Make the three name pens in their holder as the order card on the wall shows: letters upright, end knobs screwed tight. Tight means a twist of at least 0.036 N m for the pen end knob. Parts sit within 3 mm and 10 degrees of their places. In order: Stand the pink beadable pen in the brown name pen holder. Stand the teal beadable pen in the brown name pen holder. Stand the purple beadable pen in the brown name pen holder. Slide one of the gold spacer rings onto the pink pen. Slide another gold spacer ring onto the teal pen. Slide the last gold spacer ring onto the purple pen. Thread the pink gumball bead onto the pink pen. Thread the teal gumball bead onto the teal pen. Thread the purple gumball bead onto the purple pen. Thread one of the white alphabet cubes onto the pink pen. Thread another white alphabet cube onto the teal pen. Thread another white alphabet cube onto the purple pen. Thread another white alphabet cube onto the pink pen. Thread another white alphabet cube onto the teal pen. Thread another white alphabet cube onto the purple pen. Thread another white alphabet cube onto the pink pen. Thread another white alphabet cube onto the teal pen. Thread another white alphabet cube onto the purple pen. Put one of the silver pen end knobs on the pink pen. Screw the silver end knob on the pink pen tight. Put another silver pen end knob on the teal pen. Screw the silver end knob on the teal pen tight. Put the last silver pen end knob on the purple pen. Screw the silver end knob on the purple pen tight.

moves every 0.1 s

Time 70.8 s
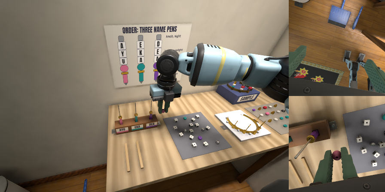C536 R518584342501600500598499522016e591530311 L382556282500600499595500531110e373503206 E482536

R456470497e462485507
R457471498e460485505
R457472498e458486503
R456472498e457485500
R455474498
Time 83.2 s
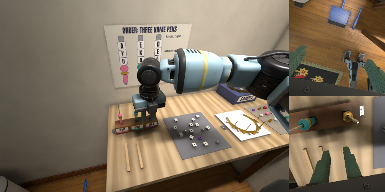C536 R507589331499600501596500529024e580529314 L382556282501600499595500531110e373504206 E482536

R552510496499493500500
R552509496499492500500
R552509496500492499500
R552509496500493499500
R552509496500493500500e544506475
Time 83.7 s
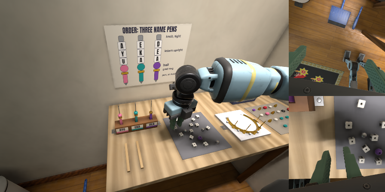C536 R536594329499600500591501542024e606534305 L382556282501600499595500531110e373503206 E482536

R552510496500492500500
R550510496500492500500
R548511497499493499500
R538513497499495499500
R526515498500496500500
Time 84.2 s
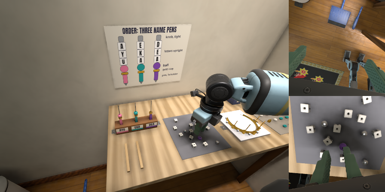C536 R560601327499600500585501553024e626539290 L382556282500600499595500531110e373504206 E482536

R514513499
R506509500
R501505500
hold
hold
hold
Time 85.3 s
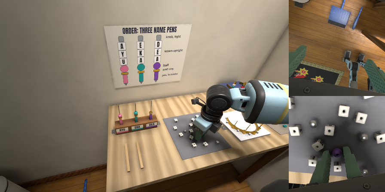C536 R562611327500600500584500554024e627543288 L382556282500600499595500531110e373503206 E482536

R500507499
hold
hold
hold
R500500501500500500475
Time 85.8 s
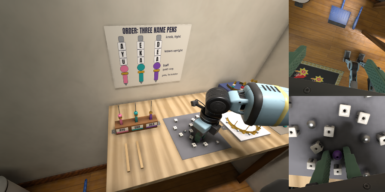C536 R562613326500600500584500554024e627543288 L382556282500600499595500531110e373503206 E482536

Re498496502
R500500500
hold
hold
hold
R500487500
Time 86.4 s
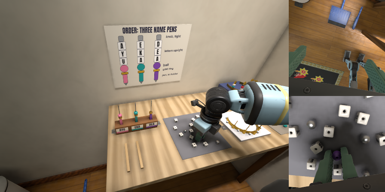C536 R562613327500600500584500554016e627542288 L382556282500600499595500531110e373503206 E482536

R498473501500501500500
R487466505500504500500
R475465509500506500500
R466467513500507499500
R462470515500507500500e468484526
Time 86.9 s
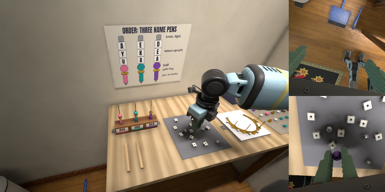C536 R553596330500600500588500547016e621537294 L382556282500600499595500531110e373503206 E482536

R461472515500507500500e465482525
R461472515500507500500e465482522
R460472515500507500500
R461472515500506500500
R461472515501506500500
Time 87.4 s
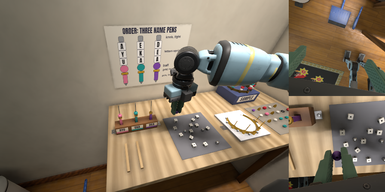C536 R531581338500600499593500536016e601528306 L382557282500600499595500531110e373503206 E482536

R461472515501507500500
R461472515500507500500
R463474514500506500500e460485507
R469480512501505501500e466486504
R477488509501504501500
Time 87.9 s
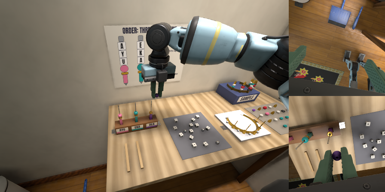C536 R512566346500600500597500524016e580520311 L382556282500600499595500531110e373503206 E482536

R488497505500503500500
R495504502
R499505501
hold
hold
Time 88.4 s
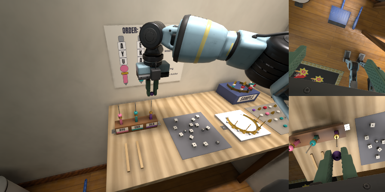C536 R508566347500600500598500522016e576520312 L382556282500600499595500531110e373503206 E482536

hold
R500507500
R500513501501500501500
R500516501
R500514500
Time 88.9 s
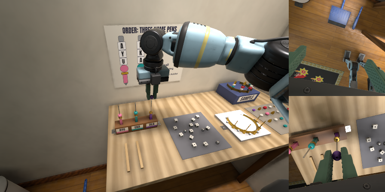C536 R508571348500600501598500522016e577522312 L382556282500600499595500531110e373503206 E482536

R500512500
R500509500
R500505500
hold
hold
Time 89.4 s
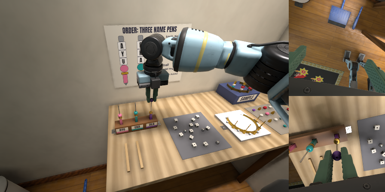C536 R508575348500600501598500522016e577524313 L382556282500600499595500531110e373503206 E482536

R500513500
R499527500
R500532500e499511503
R500528500
R500520500
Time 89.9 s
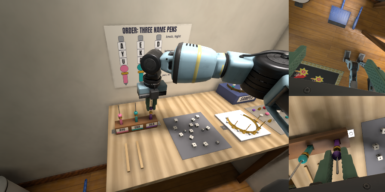C536 R508588348500600501598500522016e577529314 L382556282500600499595500531110e373503206 E482536

R500512500500500500510
R500505500500500500508
hold
R500500500
hold
hold
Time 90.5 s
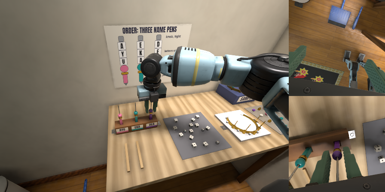C536 R508590348500600501598500522024e577531314 L382556282500600499595500531110e373503206 E482536

R504497487
R508494474499498500497
R516495473499493500500
R522498480499488500500
R524502491500484500500
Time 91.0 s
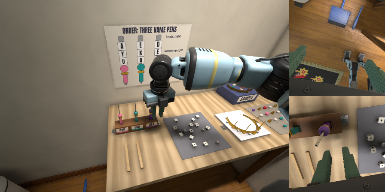C536 R515588337500600500594500534021e587530312 L382556282500600499595500531110e373503206 E482536

R524504500500482500500e520501494
R524505503499481500500e518501494
R524505504499481500500
R524506503500482500500
R524505504500482500500
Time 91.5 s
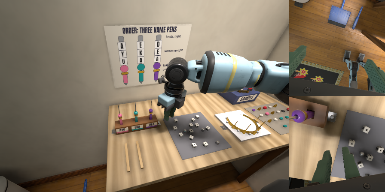C536 R528591339500600500576500564021e598532308 L382556282500600499595500531110e373503206 E482536

R524505504500481500500
R524505504500481500500
R524505504500482500500
R524505504500482500500
R524505504500481500500
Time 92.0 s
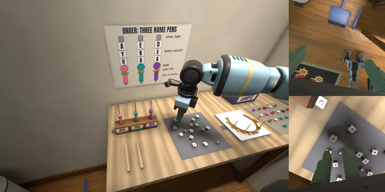C536 R542594341500600500549500587021e608536304 L382556282500600499595500531110e373503206 E482536

R524505504500481500500e515502492
R524505503500482500500e515501490
R524505503500482500500e514502490
R524505504500481500500
R524505504500481500500
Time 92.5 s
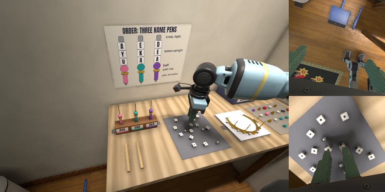C536 R555597343499600500516500599021e616537298 L382556282500600499595500531110e373503206 E482536

R524506504500482500500
R523507504500483499500
R519510503500485499500
R514513502500489500500
R508513501500494500500
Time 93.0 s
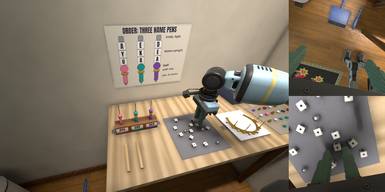C536 R565602344500600500489500599021e622540293 L382556282500600499595500531110e373503206 E482536

R504510500500497500500
R501506500
hold
hold
R499499500
hold
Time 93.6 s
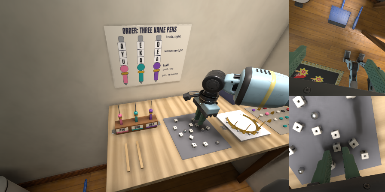C536 R566604344500600500488500599021e622541293 L382556282500600499595500531110e373503206 E482536

hold
R500507500500499500500
R499515500500498500500
R499517500500498500500
R500514500
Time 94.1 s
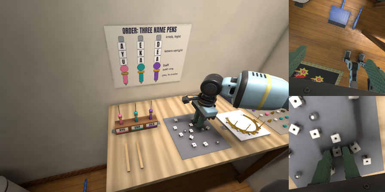C536 R565609344500600500486500599021e622543294 L382556282500600499595500531110e373503206 E482536

R500510500e499500501
R500507500e499498501
R500503500
hold
R500500500
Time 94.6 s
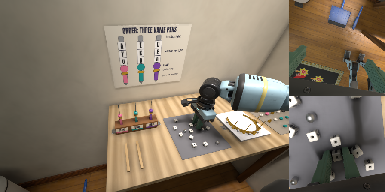C536 R565612344500600500485500599021e621543294 L382556282500600499595500531110e373503206 E482536

R500500500500500500479
hold
hold
hold
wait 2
R500486500501501500500
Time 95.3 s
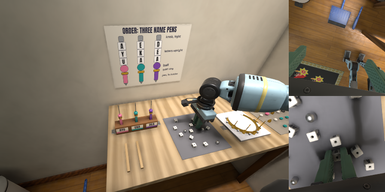C536 R565612344500600500485500599014e621543294 L382556282500600499595500531110e373503206 E482536

R498472500501504500500
R488467499500510500500
R477470499499515500500
R468473499500518500500
R463475499500519500500e478487517
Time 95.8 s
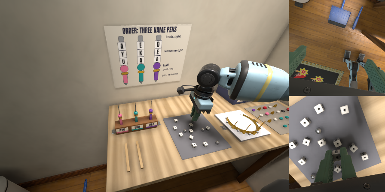C536 R556597344500600501506499600014e618538297 L382556282500600499595500531110e373503206 E482536

R461476498500518500500e474486517
R461476498500518500500e474487516
R461477497500518500500e473488515
R461476498500518500500e471486514
R462477498500519500500e469485513
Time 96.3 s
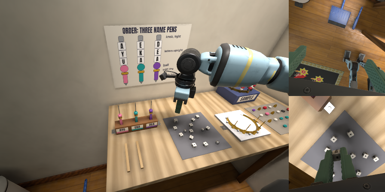C536 R535584343500600500540500592014e603531306 L382556282500600499595500531110e373503206 E482536

R461477499500519500500e468484511
R461476499500518501500
R461476498500518500500
R461477498500518500500
R461478498500518500500
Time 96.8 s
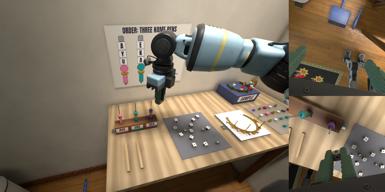C536 R514570342500600500569500573014e584522311 L382556282500600499595500531110e373503206 E482536

R460481498500518500500e463485502
R459484498501518500500
R458489498501518500500
R457494498500519501500
R456497498500518501500
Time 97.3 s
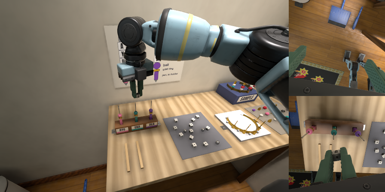C536 R491563341500600500590500544014e562517312 L382556282500600499595500531110e373503206 E482536

R456499498500517500500e455497494
R463502498500515500500
R473505499501511500500
R486508500501506501500
R495508500
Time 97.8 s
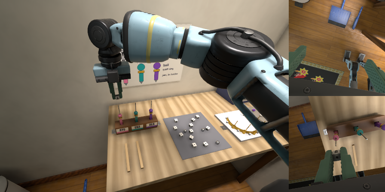C536 R474565340500600500598500522014e545518309 L382556282500600499595500531110e373503206 E482536

hold
R500502500500500500500
hold
hold
R500506500499498499500
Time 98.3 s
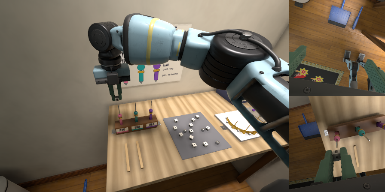C536 R474566340499600501598501522014e545519310 L382556282500600499595500531110e373503206 E482536

R499513499499496499500
R499516499
R500514500
R501512500
R500509500
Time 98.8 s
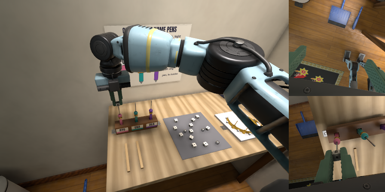C536 R474573340500600500597500525014e545522311 L382556282500600499595500531110e373503206 E482536

R500505500
hold
hold
hold
R500511500e499502501
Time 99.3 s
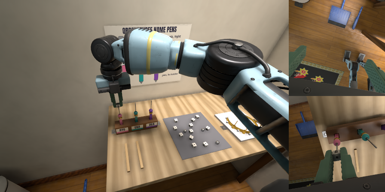C536 R474575340500600500597500525014e545523311 L382556282500600499595500531110e373503206 E482536

R500521500e500506502
R500523500
R500519500
R500514500
R500509500500500500510
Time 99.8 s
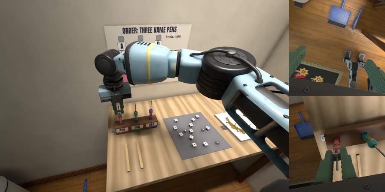C536 R474585340500600500597500525014e545527312 L382556282500600499595500531110e373503206 E482536

R500504500500500500507
hold
hold
hold
hold
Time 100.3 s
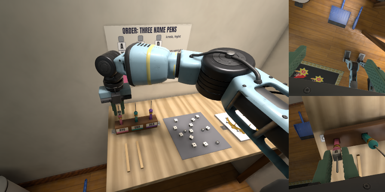C536 R474586340500600500597500525021e545528312 L382556282500600499595500531110e373503206 E482536

hold
hold
hold
hold
hold
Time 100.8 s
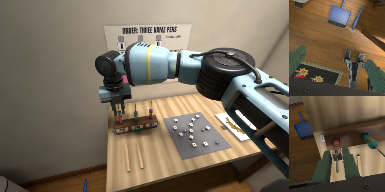C536 R474586340500600500597500525021e545528312 L382556282500600499595500531110e373503206 E482536

R504497486
R511495474
R526497476500502500500
R540502486500504500500e544494504
R549507499500505500500e549495502
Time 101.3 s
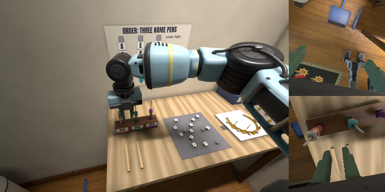C536 R486585331500600501598500522021e559525314 L382556282501600499595500531110e373503206 E482536

R553510507500505500500
R554511511499506500500
R553510513499506500500
R552509516499506499500e544504492
R552507519500505499500e541503490
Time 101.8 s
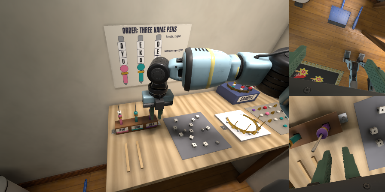C536 R515590338500600500599500511021e585527312 L382556282501600499595500531110e373503206 E482536

R550504523500505500500e536506490
R548504526500506500500e531506490
R544509526500506499500e525507491
R539515525500505499500e519509493
R527523517500503500500e511512497
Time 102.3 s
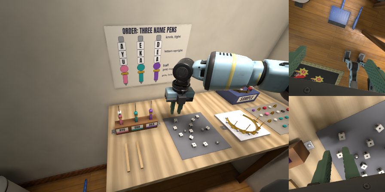C536 R539596351500600500600500501021e601531307 L382557282500600499595500531110e373503206 E482536

R514527509e506512499
R504521503
R501513501
R499506500
hold
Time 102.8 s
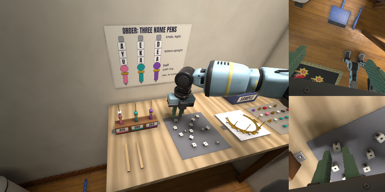C536 R541604353500600500600500501021e602535307 L382556282500600499595500531110e373503206 E482536

hold
hold
R500507500500502500500
R500514500500503500500
R500517500
R500514500
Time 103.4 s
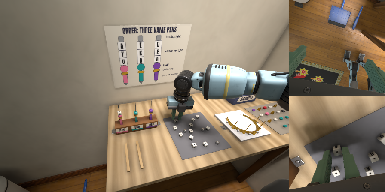C536 R541609353500600500600500498021e601537307 L382556282500600499595500531110e373503206 E482536

R500510500
R500507500
hold
hold
R500500500500500500479
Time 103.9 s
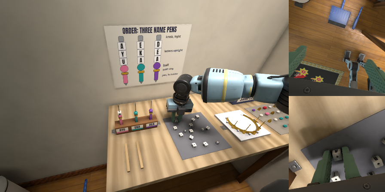C536 R541612353500600500600500498021e601539308 L382556282500600499595500531110e373503206 E482536

hold
hold
hold
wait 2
R500486500
R499471500500499500500e502485498
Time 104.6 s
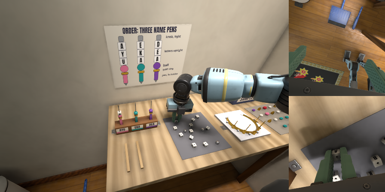C536 R541610353500600500600500498014e601538307 L382556282500600499595500531110e373503206 E482536

R491460499500498500500
R483456497500496500500
R477455496500495499500
R475456496500495499500e482480504
R474456496500496500500e479478504
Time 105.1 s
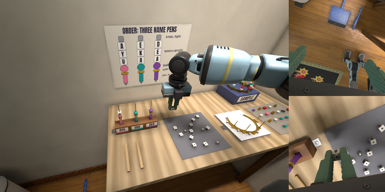C536 R532587351500600500600499506014e596528308 L382556282500600499595500531110e373503206 E482536

R473456495499496500500e479478502
R470458494499495500500
R466462494500495500500
R460470494500495500500
R455479493500495500500
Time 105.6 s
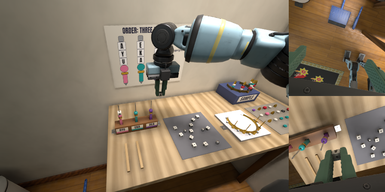C536 R514566348500600500599500514014e581518310 L382556282500600499595500531110e373503206 E482536

R452490492500495500500e458492503
R452497491500496500500e458494501
R461502493500497500500e466498500
R472506495500497501500
R485508498
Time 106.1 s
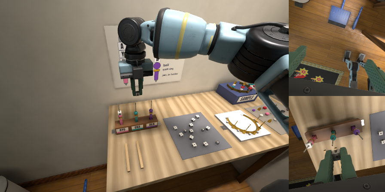C536 R492564344500600499598500521014e562516311 L382556282500600499595500531110e373503206 E482536

R494507499
R499504500
hold
hold
hold
R500507499501498500500
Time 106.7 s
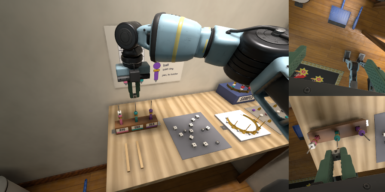C536 R491566344500600500598500522014e560517312 L382556282500600499595500531110e373503206 E482536

R501513499501497499500
R501515499500497499500
R500514500
R500512500
R500509500
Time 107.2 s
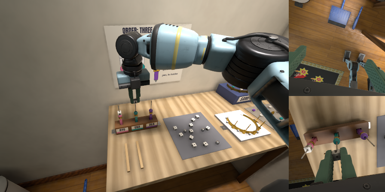C536 R491573344501600500597499526014e561521313 L382556282500600499595500531110e373503206 E482536

R500505500
hold
hold
hold
R500510500
R500521500
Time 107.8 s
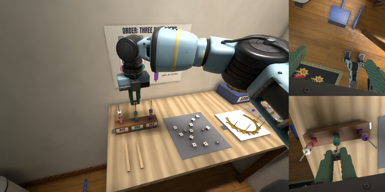C536 R491576344501600500597499525014e561522313 L382556282500600499595500531110e373503206 E482536

R500524500e502509502
R500519500e502506501
R500513500e500504501
R500509500500500500510
R500504500500500501507
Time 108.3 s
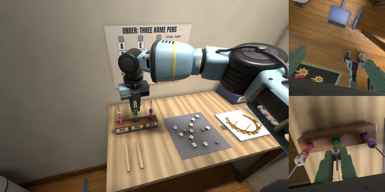C536 R491585344501600500597499525021e561526314 L382556282500600499595500531110e373503206 E482536

hold
hold
hold
hold
R504497487
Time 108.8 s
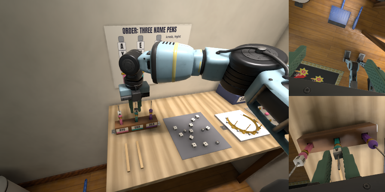C536 R491586344500600500597500525021e562526314 L382556282500600499595500531110e373503206 E482536

R510495476
R524497478500501500500
R537501488500502499500
R546506502500502499500e541500495
R549509512499502500500e542502493
